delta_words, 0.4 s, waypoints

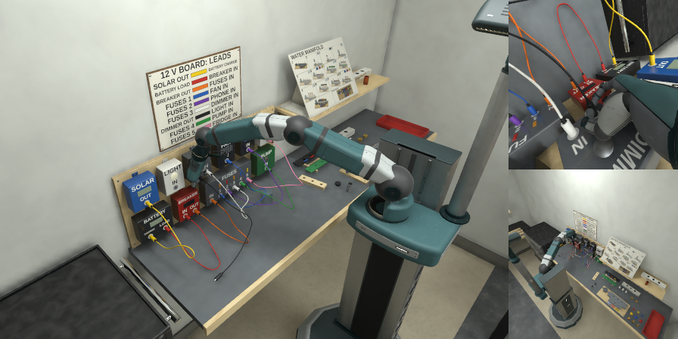R -230 890 1219, 0 76 65, -56 54 -63, 2, tips 22 35 106, 22 58 107, 6 46 62. Base. Camera 1951, 0 57 82, 100 0 0

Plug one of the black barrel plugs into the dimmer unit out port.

R right 1 up 12 near 10 ccw 1 open 7t500495500i498505500m500500500 B500500500
